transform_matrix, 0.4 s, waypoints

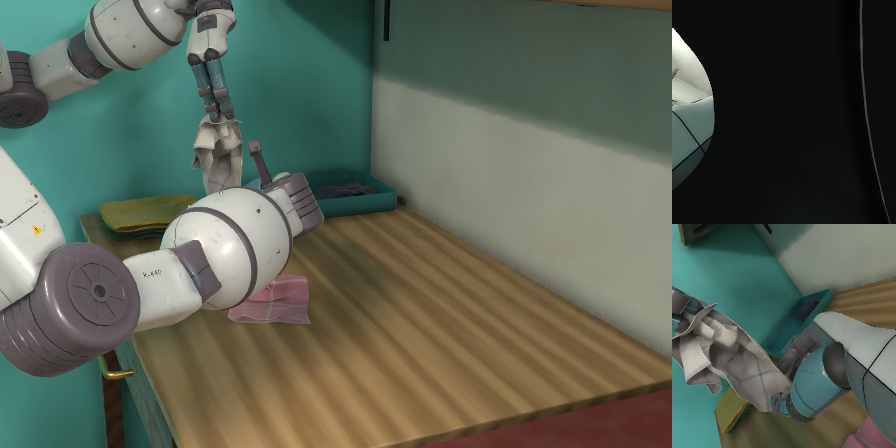R 561 233 134, -54 77 -34, 82 58 0, 27, tips 22 34 153, 30 82 154, 6 82 154. L 539 259 290, 19 -10 -98, 29 95 -4, 0, tips 20 -46 154, 31 -62 155, 6 -59 154. Base. Camera 288 -1158 543, 30 91 -30, 95 -31 1
right matrix: -0.194 0.816 -0.544 0.561 0.279 0.577 0.767 0.233 0.940 -0.003 -0.340 0.134; gripper: 0.027; thumb: 0.022 0.034 0.153; index: 0.030 0.082 0.154; middle: 0.006 0.082 0.154
left matrix: -0.937 0.294 0.189 0.539 0.279 0.955 -0.101 0.259 -0.210 -0.042 -0.977 0.290; gripper: 0.000; thumb: 0.020 -0.046 0.154; index: 0.031 -0.062 0.155; middle: 0.006 -0.059 0.154
base: 0.000 0.000 0.000

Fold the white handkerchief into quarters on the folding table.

right matrix: -0.194 0.816 -0.544 0.561 0.279 0.578 0.767 0.234 0.940 -0.003 -0.340 0.134; gripper: 0.015; thumb: 0.022 0.040 0.153; index: 0.030 0.075 0.154; middle: 0.006 0.073 0.154
left gripper: 0.001; thumb: 0.026 -0.087 0.135; index: 0.028 -0.036 0.142; middle: 0.007 -0.048 0.147
